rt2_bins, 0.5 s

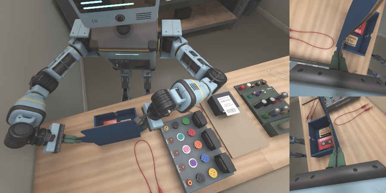R 622 -177 168, -11 67 -74, 99 15 -2, 2. L 541 123 176, 12 -35 -93, -92 -38 2, 2. Base. Camera 744 155 795, -50 -6 -86, -6 100 -3

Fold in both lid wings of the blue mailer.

0 112 129 128 127 126 55 255 118 122 128 130 126 198 255 128 128 128
